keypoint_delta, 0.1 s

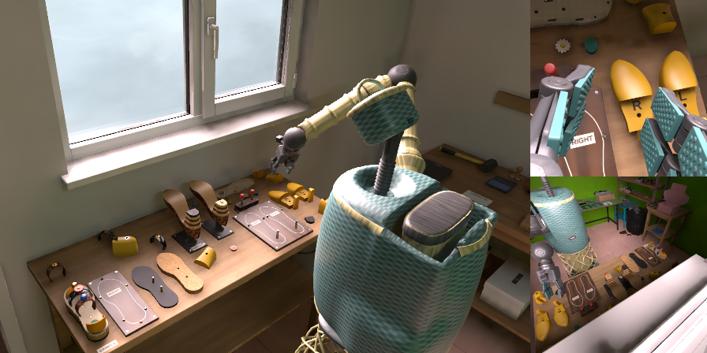R 134 937 1668, -15 85 50, 96 0 28, 53. Base. Camera 1151, 4 51 86, 100 -7 0

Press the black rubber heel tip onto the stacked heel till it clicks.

R499500500501500499501500499 B500500439
